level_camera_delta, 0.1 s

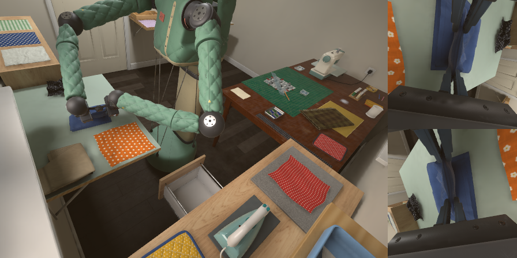R -471 792 840, -14 79 59, 47 58 -66, 10. L -385 793 893, -46 79 39, -38 -58 72, 7. Base. Camera 1663, 11 69 72, 99 -16 0

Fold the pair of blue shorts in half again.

R501501499500500500497 L501500499500500500497 B500500500
